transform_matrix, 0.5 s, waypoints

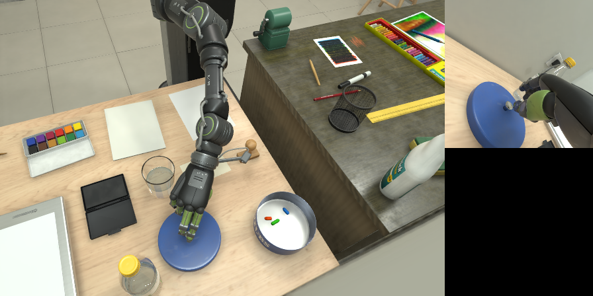R 727 -314 58, 24 -30 -92, 73 -58 37, 22, tips 19 56 108, 25 100 110, 6 88 111, -12 47 55, -25 46 51. Camera 941 -386 688, -49 29 -82, 41 91 8
matrix: 0.645 0.727 0.236 0.727 0.760 -0.576 -0.303 -0.314 -0.085 0.374 -0.923 0.058; gripper: 0.022; thumb: 0.019 0.056 0.108; index: 0.025 0.100 0.110; middle: 0.006 0.088 0.111; ring: -0.012 0.047 0.055; little: -0.025 0.046 0.051

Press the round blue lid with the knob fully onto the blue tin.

matrix: 0.645 0.727 0.236 0.727 0.760 -0.576 -0.303 -0.313 -0.084 0.374 -0.923 0.049; gripper: 0.021; thumb: 0.020 0.059 0.107; index: 0.025 0.098 0.111; middle: 0.006 0.097 0.114; ring: -0.012 0.046 0.056
